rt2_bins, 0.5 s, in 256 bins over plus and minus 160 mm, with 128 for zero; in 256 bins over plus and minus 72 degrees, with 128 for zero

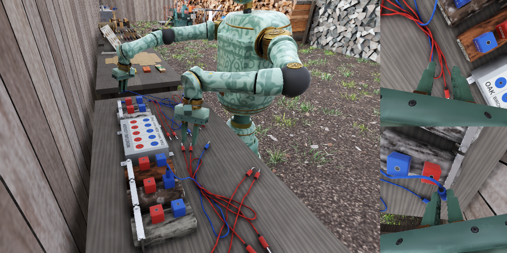R 644 -202 137, 19 -13 -97, 84 54 10, 12. L 461 373 138, 14 16 -98, 73 -68 -1, 28. Base. Camera 675 979 578, -29 -81 -51, -94 33 0

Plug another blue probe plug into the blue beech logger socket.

0 113 213 149 158 149 89 255 81 87 99 86 164 120 190 128 128 128
